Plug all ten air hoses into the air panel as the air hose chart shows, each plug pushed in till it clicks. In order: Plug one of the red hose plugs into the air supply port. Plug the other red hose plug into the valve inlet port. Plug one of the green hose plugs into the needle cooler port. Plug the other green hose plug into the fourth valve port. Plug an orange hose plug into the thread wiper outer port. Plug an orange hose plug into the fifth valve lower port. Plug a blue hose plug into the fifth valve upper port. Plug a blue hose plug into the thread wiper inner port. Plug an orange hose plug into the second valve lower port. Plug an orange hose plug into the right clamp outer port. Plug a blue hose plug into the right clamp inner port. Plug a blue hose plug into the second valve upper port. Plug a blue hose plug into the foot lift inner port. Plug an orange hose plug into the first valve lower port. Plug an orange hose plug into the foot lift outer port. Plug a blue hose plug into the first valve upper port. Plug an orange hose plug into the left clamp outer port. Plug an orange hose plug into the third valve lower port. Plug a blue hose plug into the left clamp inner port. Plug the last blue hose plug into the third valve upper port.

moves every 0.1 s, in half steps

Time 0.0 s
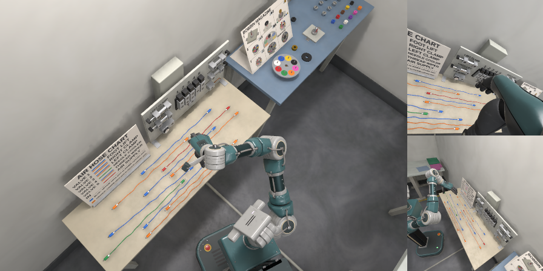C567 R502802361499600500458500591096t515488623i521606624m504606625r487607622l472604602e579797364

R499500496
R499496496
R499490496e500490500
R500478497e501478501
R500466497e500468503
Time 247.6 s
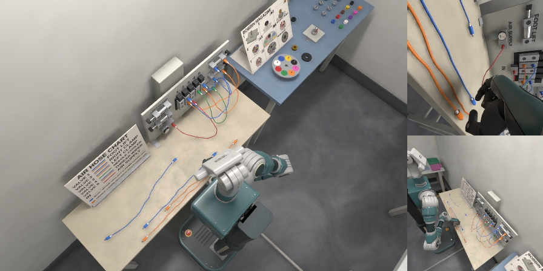C567 R528912384542579545427499568010t517529606i517565608m506543574r490540566l479539559e605857364

R488494571494498506500
R490502565494498506500
R493508548e503482540
R496512528498500503500
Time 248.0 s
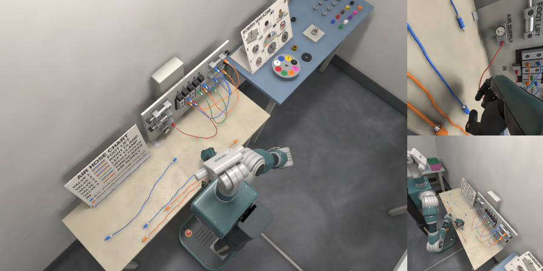C567 R527913395539582543427500568010t517529606i517565608m506543574r490540566l479539559e605854373

R499508513
hold
hold
hold
hold
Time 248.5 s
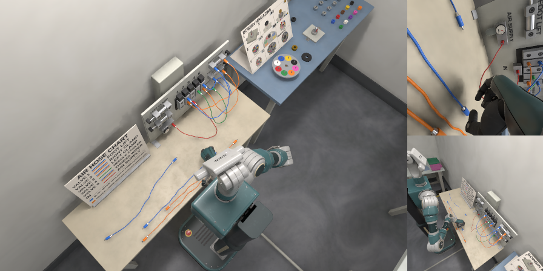C567 R527914397538582542427499568010t517529606i517565608m506543574r490540566l479539559e605853374

R508512505507498493500
R516524515513498487500
R520532520517498485500
R519530519517498485500
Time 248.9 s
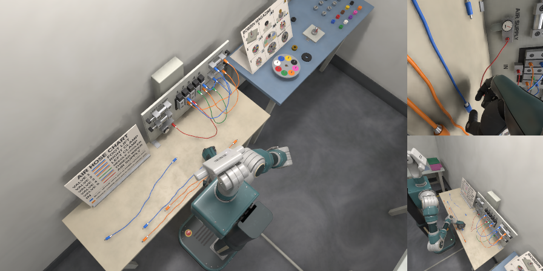C567 R530918400544575550426499567010t517529606i517565608m506543574r490540566l479539559e604854374

R513530513511498490500
R506528506505500496500
R502518501
hold
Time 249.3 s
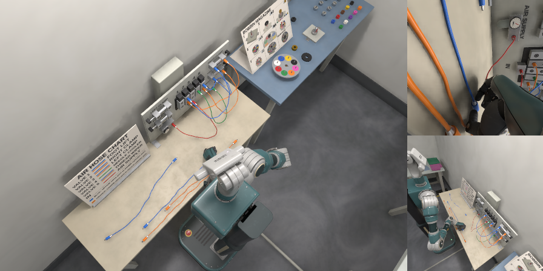C567 R532923402546571553425499567010t517529606i517565608m506543574r490540566l479539559e603856372

R499504497
Ri500499500
Rt500502501i500497500
R501502498t501505501i501495500
R503502499
R503502499i501495500
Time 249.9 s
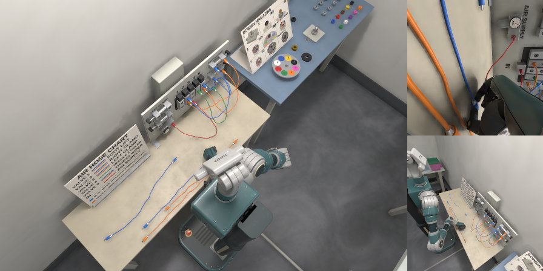C567 R532922402546571553425499567004t517533606i518561608m506543574r490540566l479539559e603855373

Ri500495500
Rt500501500i500495500
Rt500497500i500499500
Rt501503497i501495497m500500499r500500499l500500499
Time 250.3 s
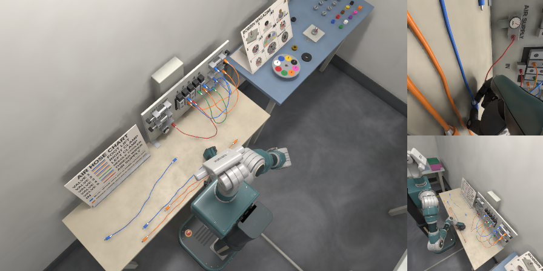C567 R532922402546571553425499567003t517533606i518559608m506543574r490540566l479539559e603855373

R501502498t502509494i502491494m500500497r500500497l500500497
R499498497t502514493i503488493
R498490496m500500497r500500497
R497478493t501512495i501488494m500500497r500500497l501501497
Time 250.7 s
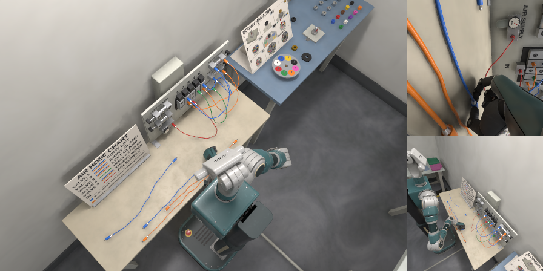C567 R532921402546572552425499567000t517535605i524557607m506543570r491540563l479539556e604855373

R495466490499498497500t502512494i498488493m500500497
R489458488494496491500t502510495m500500497r500500497
R482458487485492483500t502507497i500491496m500500497r500500497l500500498
R475468487474486474500t501505497i501494497m500500497l500500498
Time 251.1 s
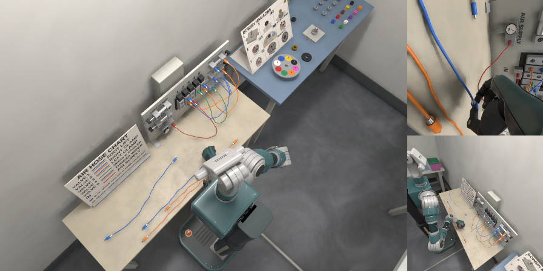C567 R529913400550571549423510563001t518534606i518558608m506543566r491540559l479540553e603855374

R471476489465482466500t501506497m500500497r499501497l500500498e465508537
R467476496460478463500l500501498
R466470502459474464500t501508496i502493496m500501498
R463460510455468469500t501509495i502491495r500502499
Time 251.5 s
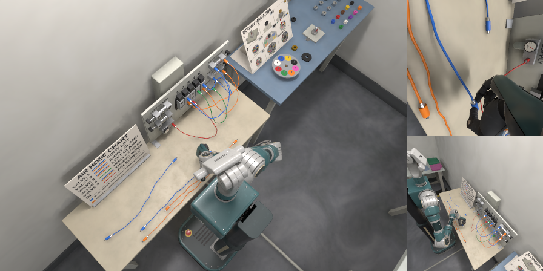C567 R523908399560569540421545542002t518534606i519558608m506544564r490541557l479541551e595857382

R460448515455464474500t501511494i502490494l500501499
R457438523457460482500t501512494i501489493m500501499
R455432526459456490500t501513493i502488492r500501499l500501500
R451426528462454500500t501514492i503487492
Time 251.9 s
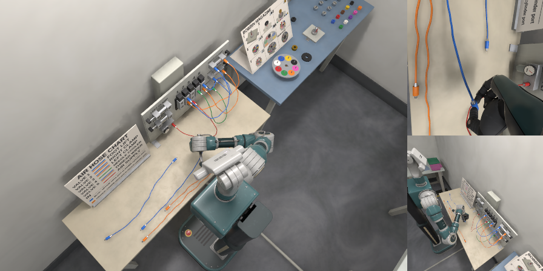C567 R514896404558573536421561503002t518534606i518557608m506545563r490543556l478542551e586854393

R449420529469450509500
R446416532476450520500
R445416534483450527500
R443420537491450532500
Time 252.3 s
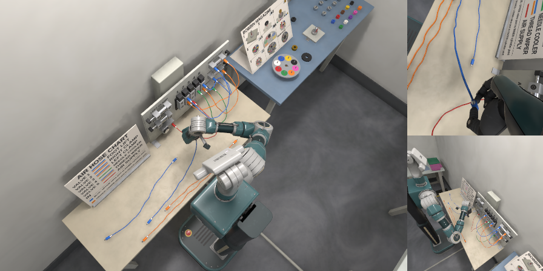C567 R502880411533585540419547465002t518534606i518557608m506545562r490543556l478542551e582848403

R441430541497452538500
R438454546504454543500
R437480550510458544500
R438510553515460543500
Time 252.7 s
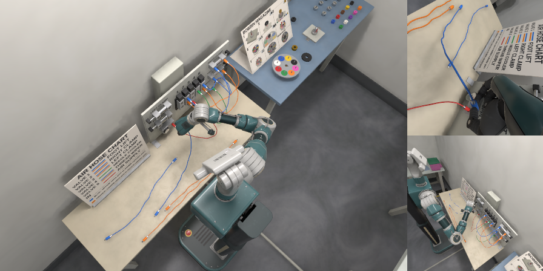C567 R488872421493588548424526441002t518534606i518557608m506545562r490543556l478542551e584843407

R440526554517464541500
R448530548513474532500e498520485
R457524542509484523500
R468516527505492510500
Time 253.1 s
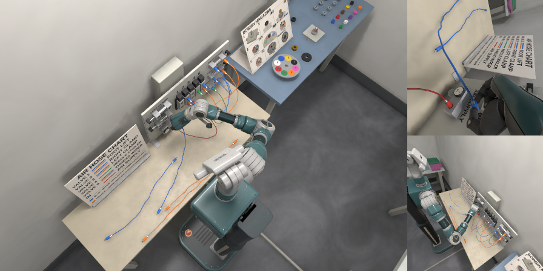C567 R477877431468580551430517430002t518534606i518557608m506545562r490543556l478542551e584846404

R480506516502496504500t500510495i502490494
R491500504t500506497i501494497
hold
hold
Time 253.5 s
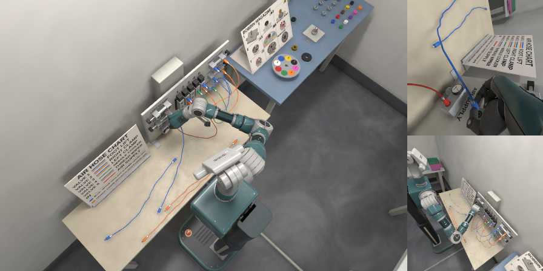C567 R475877433467579551431516429002t518534606i518558608m506545562r490543556l478542551e581847405

hold
hold
hold
R502498497
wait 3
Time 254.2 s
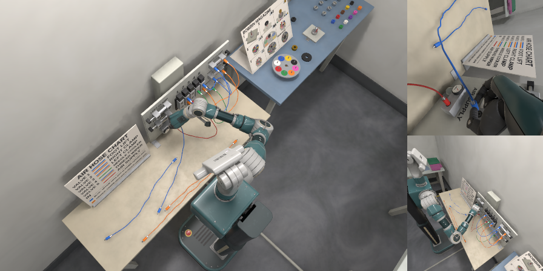C567 R475877433467579551431516430002t518534606i518558608m506545562r490543556l478542551e582846405

R496500502506494506500
R490500508509490508500
R490500508507492507500
R490498505
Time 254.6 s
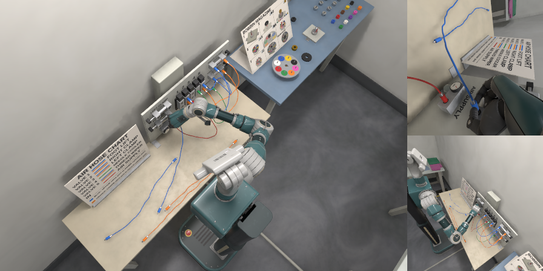C567 R473877434461576553434517427002t518534606i518558608m506545562r490543556l478542551e582847404

R490498505
R489498507
hold
R496498502t500507496i502492495
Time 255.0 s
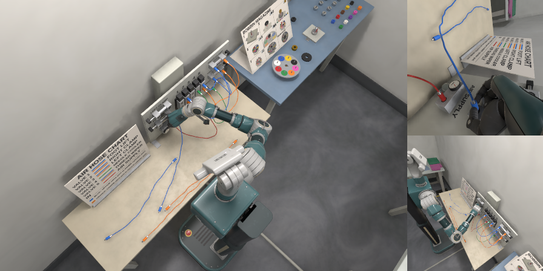C567 R472877436461576552434517427002t518534606i518558608m506545562r490543556l478542551e580847405

Rt500509496i502491495
Rt500510495i502490494
Rt500512494i502489493
Rt500513493i502487492
